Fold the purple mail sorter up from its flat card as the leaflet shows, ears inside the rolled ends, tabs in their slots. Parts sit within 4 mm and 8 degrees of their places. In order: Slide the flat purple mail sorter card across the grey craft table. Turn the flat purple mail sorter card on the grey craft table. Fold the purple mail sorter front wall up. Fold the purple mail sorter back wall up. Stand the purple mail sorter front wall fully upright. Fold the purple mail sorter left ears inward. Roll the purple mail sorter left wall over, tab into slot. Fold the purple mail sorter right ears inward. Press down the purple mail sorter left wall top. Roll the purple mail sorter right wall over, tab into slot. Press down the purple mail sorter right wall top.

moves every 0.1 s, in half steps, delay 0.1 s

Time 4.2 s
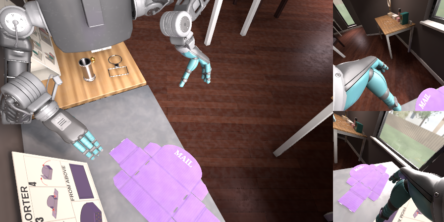C555 R447655326515599502580490440096t515488623i521606624m504606625r487607622e368677366 L536640382497593463412480456096t515512623i521394624m504394625r487393622e554567466

hold
Lt507496501i500497499m500499500
Lt537473501i501491496m500491499r500496499
Lt558443487i503475486m500478495r498487495
Lt549419467i505470479m500461483r496472485
Lt509413453i505473478m500465479r496470480
Lt485440464
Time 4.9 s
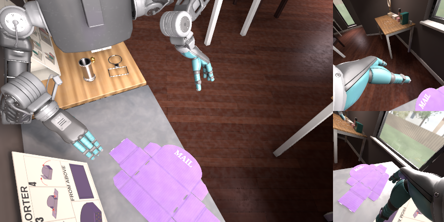C555 R447655326515599502580490440096t515488623i521606624m504606625r487607622e368677366 L536640382497593463412480456073t574459612i524373613m504369619r486378616e554567466

Li501495495m501492492
Lt489492496i500497497m501499500
Lt494502506i501506505m500525517r500511509
Lt491510513i502516512m500582518r503557521
Lt483517516i502525517m501607477r506597494
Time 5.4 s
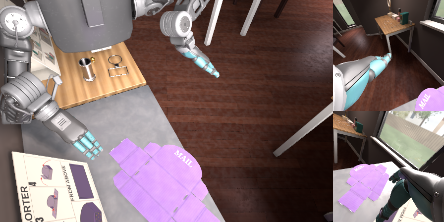C555 R447655326515599502580490440096t515488623i521606624m504606625r487607622e368677366 L536640382497593463412480456027t559400578i527362603m505354610r483361603e554567466

Lt477518511i502519511m501578442r506586451
Lt483510505m501530446r504544440
Lt492506502i500506503
Lm500499493r500499489
Lt500503501r500499497
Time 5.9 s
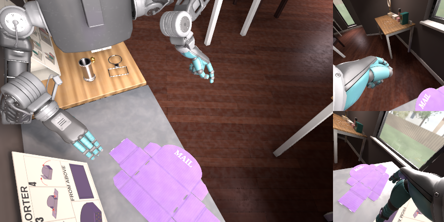C555 R447655326515599502580490440096t515488623i521606624m504606625r487607622e368677366 L536640382497593463412480456000t533419594i529387620m505460566r490463562e554567466

Lt500502500
L502502501499498504500r500500499
L505504503496494507500t499500500e503502511
L507508506492488512500e503502519
L508510508491484518500e505504528
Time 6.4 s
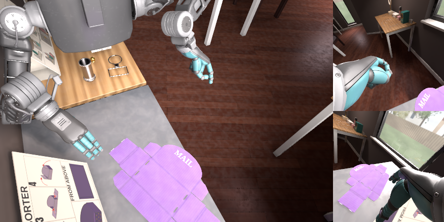C555 R447655326515599502580490440096t515488623i521606624m504606625r487607622e368677366 L537641382495592461415476454000t533422595i529390621m505460564r490462559e555568468

L508512508487480524500e507510535
L508514508484474529500e509512542
L508516508480468534500e510516546
L507514506478464542500e513522553
L505512503475462547500e512528557
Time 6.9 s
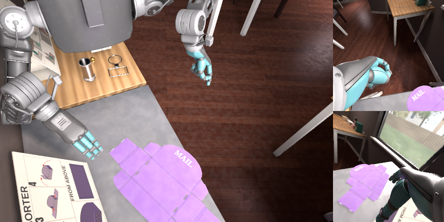C555 R447655326515599502580489440096t515488623i521606624m504606625r487607622e368677366 L538644383484584448434452443000t532422595i529390621m505460564r490462559e557570477

L502510499472458550500e513534559
L500508494470452556500e513542559
L497504489469448562500e513550559
L496498482469446568500e513558559
L497492474468444574500e512564549
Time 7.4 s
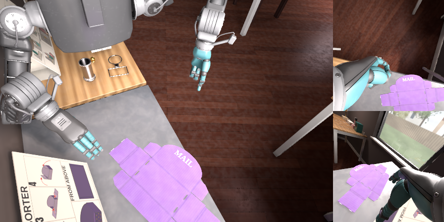C555 R447655326515599502580489440096t515488623i521606624m504606625r487607622e368677366 L539645381477555420493417445000t532422595i529390621m505460564r490462559e560581492

L498488468468442579500e513572545
L499484465470442581500e513580537
L502484463473444586500e511584528
L505486460477446591500e512590518
L506492456481448592500e512588503
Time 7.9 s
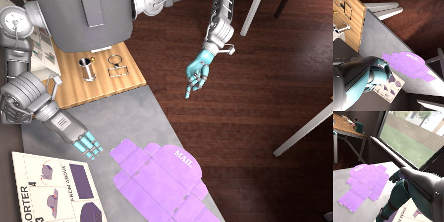C555 R447655326515599502580490440096t515488623i521606624m504606625r487607622e368677366 L539641372500520402574434487000t532422595i529390621m505460564r490462559e564600503

L502500453485450593500e513586491
L498510454492454593500e510588480
L490518454498460593500e508582469
L478528451503464590500
L467540452510468586500
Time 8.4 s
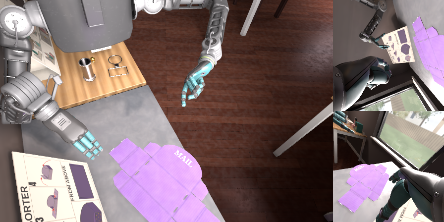C555 R447655326515599502580490440096t515488623i521606624m504606625r487607622e368677366 L541642360528524407594515532000t532422595i529390621m505460564r490462559e566623500

L456550455516472581500e505558441
L444554460520476574500e505546437
L437558466524478566500e501540434
L429562473528482559500e500532432
L425562480530486550500e498524431
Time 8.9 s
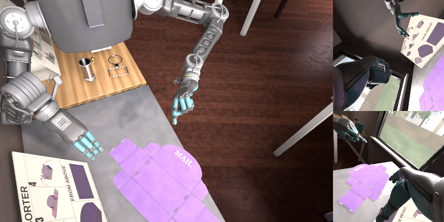C555 R447655326515599502580490440096t515488623i521606624m504606625r487607622e368677366 L528657349522558421551562560000t532422595i529390621m505460564r490462559e567638484

L425560488530488541500e497514433
L427558495530488535500e496510437
L433554503530488529500e495506441
L438550508529490522500e496502447
L447544511526492517500e494498453
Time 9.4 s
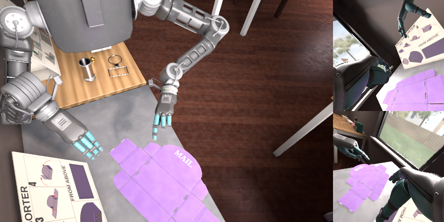C555 R447655326515599502580490440096t515488623i521606624m504606625r487607622e368677366 L505675348503583445516554583000t532422595i529390621m505460564r490462559e566643463

L458538511522494512500e494496459
L465532513519496507500e497492466
L474524514515496504500e495494472
L481516509512496503500e497496481
L488512505508498502500e499500489
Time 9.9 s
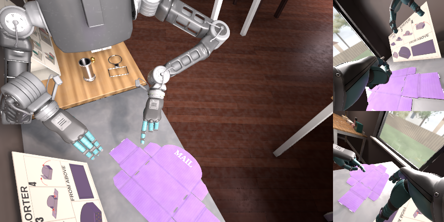C555 R447655326515599502580490440096t515488623i521606624m504606625r487607622e368677366 L496684351498591460508540591000t532422595i529390621m505460564r490462559e565642456

Le500498494
hold
hold
hold
L468526489500508500500
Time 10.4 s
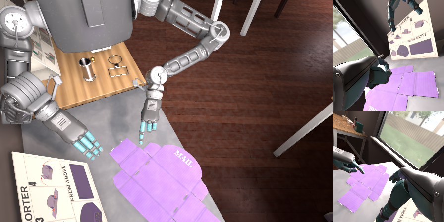C555 R447655326515599502580490440096t515488623i521606624m504606625r487607622e368677366 L494685352498593463506537593000t532422595i529390621m505460564r490462559e564641454

L438552477500514500500
L423562471500516500500
L425562471498518501500
L426562474498518501500e461538452
L430562477500516500500
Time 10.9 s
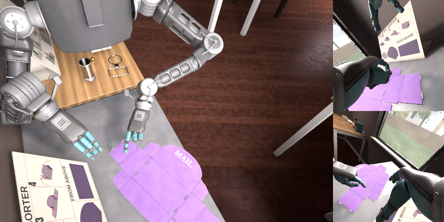C555 R447655326515599502580490440096t515488623i521606624m504606625r487607622e368677366 L479698347493593463517538591000t532422595i529390621m505460564r490462559e557651444

L447560480500512500500
L468560487
L488552497500502500500
L498540501
L501528502
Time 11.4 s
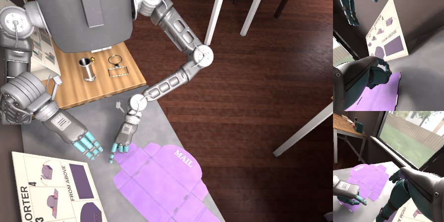C555 R447655326515599502580490440096t515488623i521606624m504606625r487607622e368677366 L467714343490593464525537589000t532422595i529390621m505460564r490462559e548660438

L501520502
L501510502
L502504501
Lt500501500
L500502500500500500500
